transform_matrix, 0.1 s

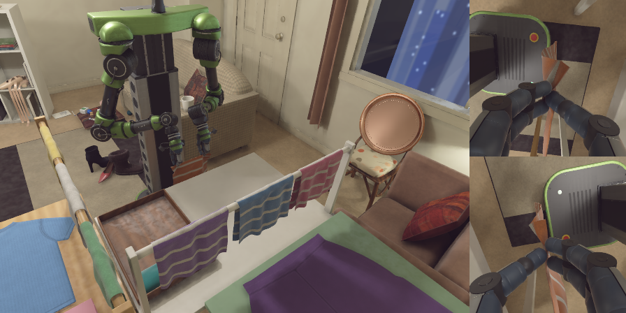R 253 -81 41, -5 0 -100, -100 8 5, 0, tips 0 -10 145, 12 6 147, -12 6 147. L 253 84 42, -4 0 -100, 100 0 -4, 0, tips 0 6 146, 12 -4 148, -12 -5 147. Base. Camera 1388 -613 1004, -63 51 -59, 60 80 5
right matrix: -0.084 -0.995 -0.051 0.253 -0.996 0.084 0.001 -0.081 0.003 0.050 -0.999 0.041; gripper: 0.000; thumb: 0.000 -0.010 0.145; index: 0.012 0.006 0.147; middle: -0.012 0.006 0.147
left matrix: 0.002 0.999 -0.044 0.253 1.000 -0.002 -0.001 0.084 -0.001 -0.044 -0.999 0.042; gripper: 0.000; thumb: 0.000 0.006 0.146; index: 0.012 -0.004 0.148; middle: -0.012 -0.005 0.147
base: 0.000 0.000 0.000

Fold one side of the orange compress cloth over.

right matrix: -0.084 -0.995 -0.053 0.255 -0.996 0.084 0.001 -0.081 0.004 0.053 -0.999 0.040; gripper: 0.001; thumb: 0.000 0.012 0.134; index: 0.012 -0.012 0.138; middle: -0.012 -0.012 0.139
left matrix: 0.001 0.999 -0.046 0.255 1.000 -0.001 -0.001 0.084 -0.001 -0.046 -0.999 0.041; thumb: 0.000 -0.018 0.133; index: 0.012 0.017 0.137; middle: -0.012 0.013 0.137
base: -0.001 0.000 0.000
